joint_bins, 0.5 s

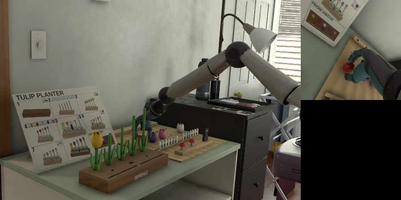R joints 1 60 6 64 -15 20 11, 768 37 45, 0 0 -100, 100 1 0, 46, tips 14 17 124, 24 77 125, 6 77 125, -10 40 66, -21 39 59. Torso joints 614. Base. Camera -197 1248 495, 60 -78 -17, -79 -61 5

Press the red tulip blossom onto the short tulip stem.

128 128 128 128 128 128 128 91 129 132 128 129 123 128 128 124 128 128 128 128 128 128 128 128 128 128 128
